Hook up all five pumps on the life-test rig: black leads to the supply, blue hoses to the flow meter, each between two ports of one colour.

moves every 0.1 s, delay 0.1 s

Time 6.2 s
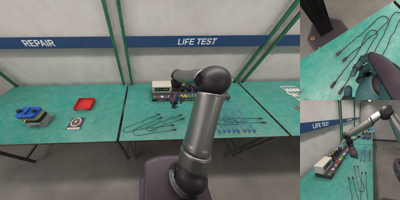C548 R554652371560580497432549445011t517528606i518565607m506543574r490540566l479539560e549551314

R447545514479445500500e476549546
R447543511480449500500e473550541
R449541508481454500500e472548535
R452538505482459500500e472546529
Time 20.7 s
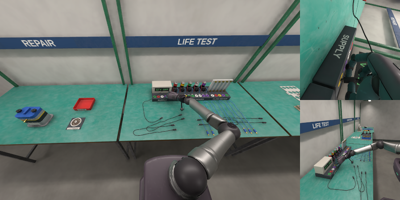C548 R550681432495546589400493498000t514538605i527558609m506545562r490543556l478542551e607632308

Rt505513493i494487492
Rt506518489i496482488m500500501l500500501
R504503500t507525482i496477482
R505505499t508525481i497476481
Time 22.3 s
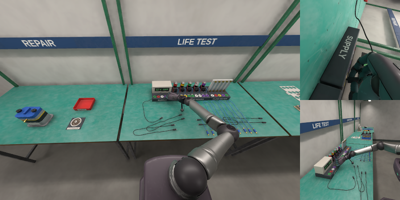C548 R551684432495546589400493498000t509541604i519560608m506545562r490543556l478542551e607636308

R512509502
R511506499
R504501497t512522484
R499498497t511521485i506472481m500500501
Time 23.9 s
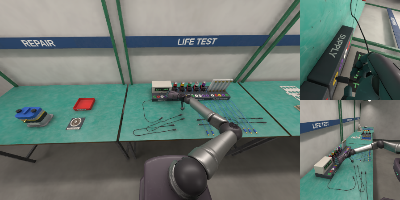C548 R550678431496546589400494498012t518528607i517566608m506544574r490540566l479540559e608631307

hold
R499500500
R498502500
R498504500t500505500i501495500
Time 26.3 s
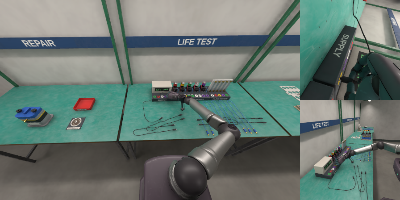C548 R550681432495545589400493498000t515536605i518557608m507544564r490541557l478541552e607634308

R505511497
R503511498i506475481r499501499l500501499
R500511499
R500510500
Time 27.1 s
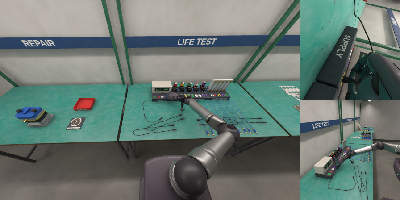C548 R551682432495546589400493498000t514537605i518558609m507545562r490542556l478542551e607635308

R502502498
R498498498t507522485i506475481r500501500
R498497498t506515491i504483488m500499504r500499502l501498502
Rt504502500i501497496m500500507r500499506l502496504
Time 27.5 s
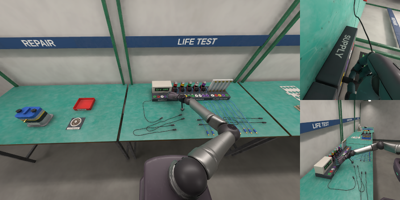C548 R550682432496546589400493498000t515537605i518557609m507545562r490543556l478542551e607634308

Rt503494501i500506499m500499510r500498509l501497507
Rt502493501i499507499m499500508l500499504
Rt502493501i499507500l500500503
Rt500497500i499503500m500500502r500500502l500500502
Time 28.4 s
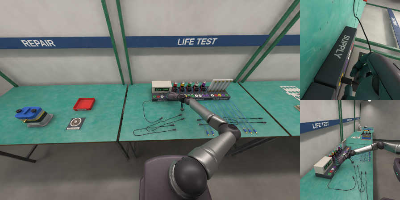C548 R550681431496546589400494498009t518530606i518564608m506544574r490540566l478539559e607633307

R499497499
hold
hold
R500495490
R500491481
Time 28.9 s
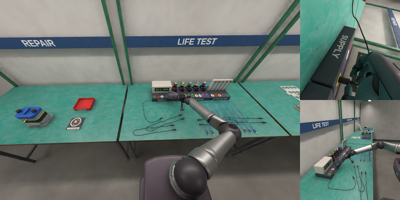C548 R550680431496546589400494498009t518530606i518564608m507544574r490540566l479539560e607632307

R501485469
R502481462t500498500i500501500
R502476457
R501473456
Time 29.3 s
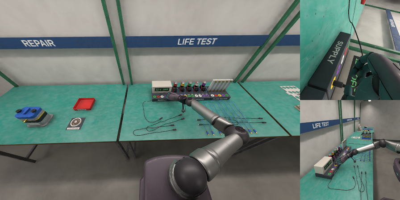C548 R550676423496546589400494499009t518530606i518564608m507544574r490540566l479539560e612628300

R501471458
R500472462
R500480475
R499489487
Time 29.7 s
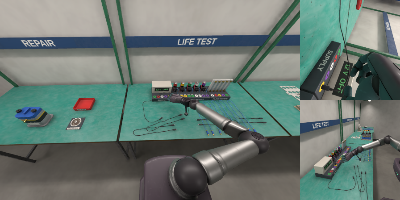C548 R550666408496546589400494499011t518528606i518565608m507544574r490540566l479539560e618619288

hold
hold
hold
R499500499
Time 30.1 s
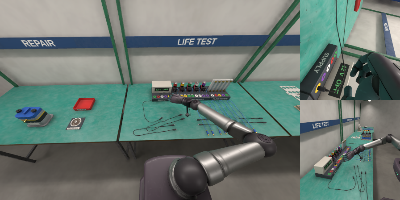C548 R550664405496546589400494498011t518528606i518565608m507544574r490540566l479539560e619616286

R494501498499497500500
R485503496497493499500
R473505492495488498500
R462507487492484496500
R454509482489479494500e486481531
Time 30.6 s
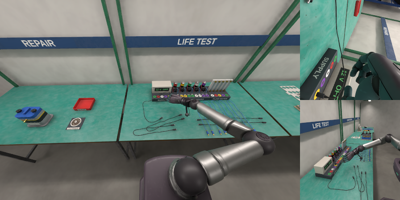C548 R546665404490549587401494492011t518528606i518565608m507544574r490540566l479539560e618615288

R448511476486475492500e481477537
R446513469483471489500e475476543
R447514461480468486500e469472546
R453513456478467482500e463469547
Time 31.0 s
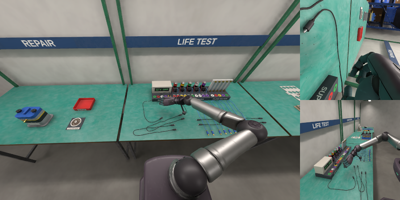C548 R528670396472563573407499464011t518528606i518565608m507544574r490540566l479539560e612608300

R461511452477466478500e456468548
R471508452478465473500e450467547
R481504454480465469500e444468545
R491499460483465466500e439469541
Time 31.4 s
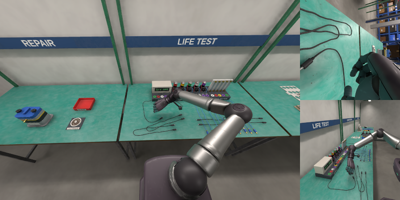C548 R513675379467586539429505429011t518528606i518565608m507544574r490540566l479539560e598597317

R499493468486466464500e436473537
R505489477489466464500e435477532
R508488487493466465500e436482527
R508488496495466468500
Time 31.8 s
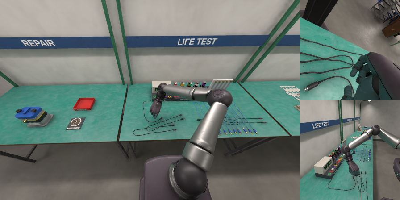C548 R513675366495599513469511406011t518528606i518565608m507544574r490540566l479539560e578587330

R507488503496468472500
R504487507497470475500
R502485508497474477500
R500484508498478480500
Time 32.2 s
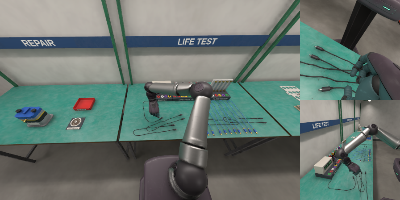C548 R516670366525596512511509401011t518528606i518565608m507544574r490540566l479539560e558583337

R499485507499483483500
R498487505499487488500
R498490503499492492500
R499494501500496495500
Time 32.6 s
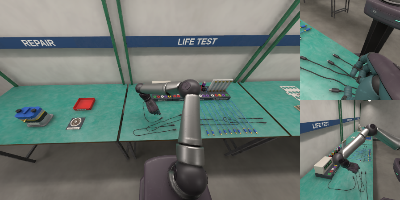C548 R517665369542589517535502406011t518528606i518565608m507544574r490540566l479539560e546581339

hold
hold
R501500499500500500500
hold
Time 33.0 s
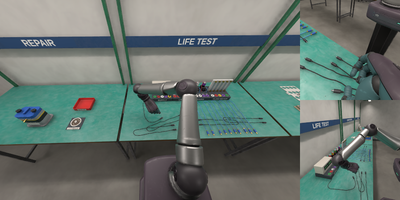C548 R516663370545587519538500408011t518528606i518565608m507544574r490540566l479539560e543581339

hold
R502500499
hold
R502500499
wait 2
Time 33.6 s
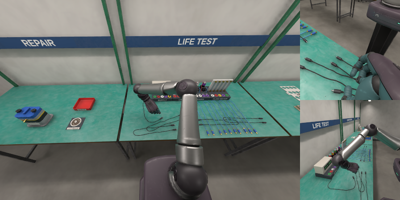C548 R516664370545587518538500408011t518528606i518565608m507544574r490540566l479539560e543581339

R501517499e493505503
R501534499e488511506
R501547499e487521510
R500549499e490527511
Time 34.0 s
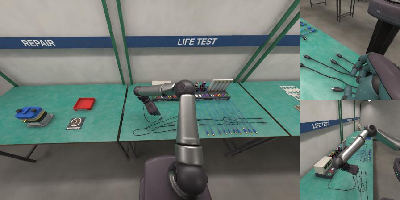C548 R517671370545587518538500407011t518528606i518565608m507544574r490540566l479539560e542583340

R501542499
R501532499
R501518499
hold
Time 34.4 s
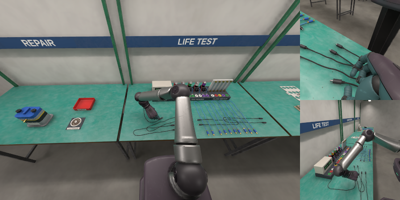C548 R517685370545587518538500407011t518528606i518565608m507544574r490540566l479539560e539591343

hold
hold
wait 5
R510501499500494500500
R519505499500488500500
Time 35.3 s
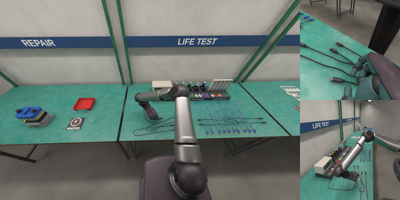C548 R517686370545587519538500408011t518528606i518565608m507544574r490540566l479539560e538592343

R524512498500484500500
R520517498500484501500
R514522498500489500500
R508524499500494500500
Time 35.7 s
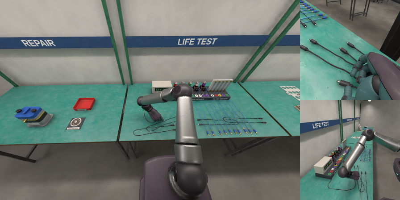C548 R523691370541588526554500416011t518528606i518565608m507544574r490540566l479539560e541591343

R504523499e500517505
R502518499
R501510499
R501504499
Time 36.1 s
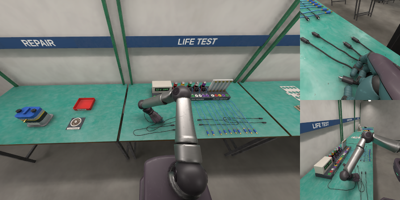C548 R525698370540587527557500418011t518528606i518565608m507544574r490540566l479539560e541595344

hold
Rt499505500i500496500
hold
hold
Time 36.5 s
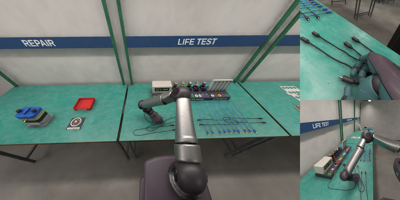C548 R525698370540587527557500418010t518529606i518565608m507544574r490540566l479539560e541596345

Ri501495500
hold
Rt500502500
Rt500500499i500497499
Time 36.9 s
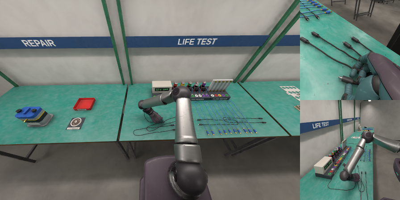C548 R525698370540587527556499417006t518532606i518563608m507544574r490540566l479539560e541596345

Rt500506497i501492496m500500498r500500498l500501498
Rt501511494i502487493m500500497r500500497l500500497
Rt501512495i502487494m500500497r500500497l501500497
Ri502489495m500500497r500500497l501500497
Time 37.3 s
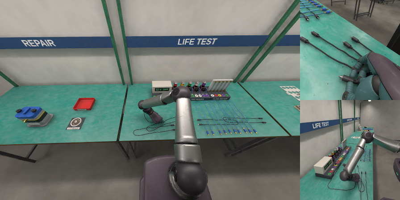C548 R525698370540588527557499418000t518536604i519559606m507544572r490540564l479539558e541596345

Rm500500497r500500497
Rt501510495i502489495m500500497l501500498
Rt501511495i502488495m500500497r500500497l500500498
Ri502488494m500500497l500500498
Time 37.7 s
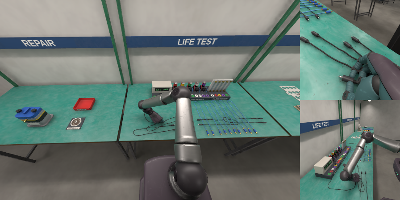C548 R525698370540588527557499418000t518537605i519559606m507544568r490541562l479539555e541596345

hold
Rt501511494i500487493m500500497r500501497l500501498
hold
R501500500
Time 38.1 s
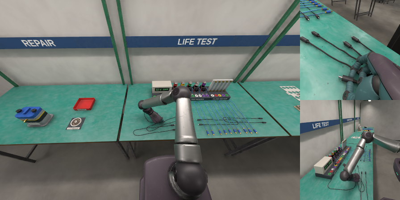C548 R525698370540587527557500418000t518537605i519559607m507544565r490541559l479540553e541596345

R500495500m500501498r500501498l500501499
R500488500
R500476499
R500466498t501508496i502491496r500501499l500501499
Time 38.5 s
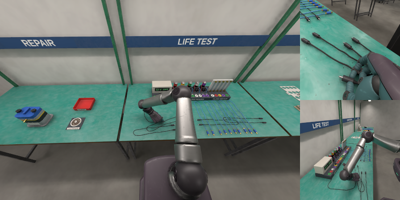C548 R525696370540588527557500418000t518537605i518558607m507545563r490542557l478541551e542595344

R501456499t501504498i501494498
R501453499e508472489
R501465499
R501482499t500506498i501494497
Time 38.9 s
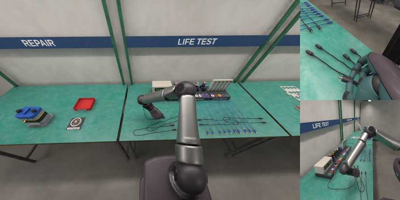C548 R525682370540587528557500418001t518536605i518558608m507545562r490543556l478542551e543585341

Rt500506497
hold
hold
R504493502498507504500
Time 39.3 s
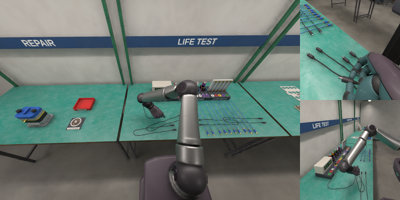C548 R525679370540588527557500418001t517536605i518558608m507545562r490543556l478542551e545583340

R507487505495513508500t501505498
R511483508493518511500
R513484509493518513500
R514485509494519513500
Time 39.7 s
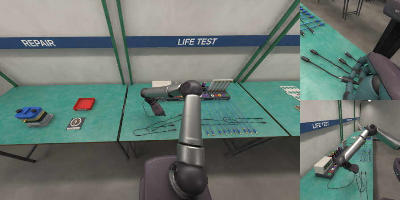C548 R527675371535592516543500410001t517536606i518558608m507545562r490543556l478542551e549582339

R516486510495519513500
R517487510496519513500
R519489510496518514500
R520490510497518514500
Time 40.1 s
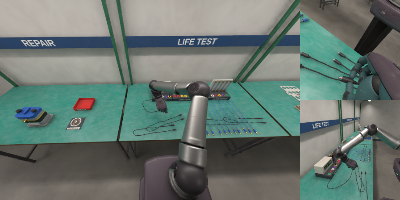C548 R531671374522597504522499402001t517536606i518558608m507545562r490543556l478542551e558583337

R520491511498519514500
R521491511499519514500
R522492511499519514500
R523494512500518514500
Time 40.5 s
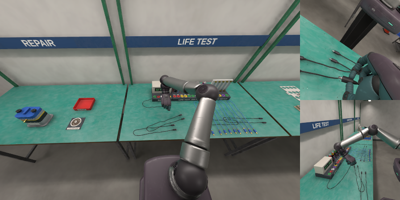C548 R538668378505600499499499400001t517536606i518558608m507545562r490543556l478542551e567585334

R523495512501518514500e529514491
R524496513502519514500
R524496513503519514500
R525497514503519514500
